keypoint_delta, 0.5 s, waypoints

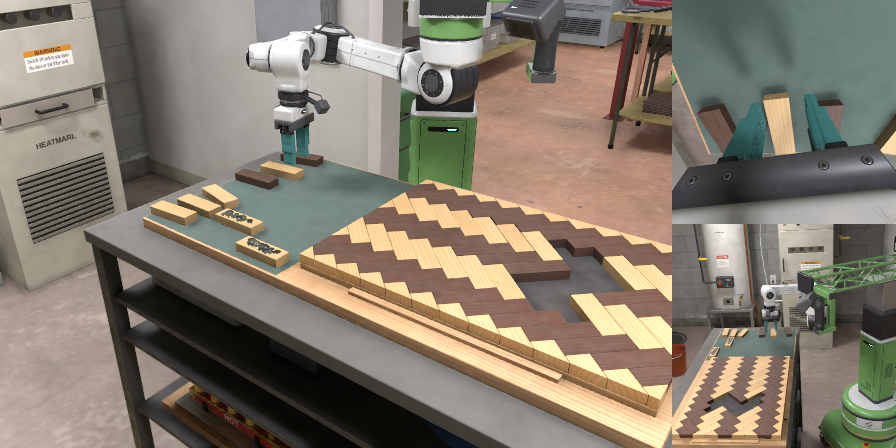R -102 529 1407, 0 100 -1, -49 0 -87, 46. Base. Camera 618, -1 45 89, 100 2 0

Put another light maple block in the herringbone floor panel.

R459513542502501500497501503 B500500500
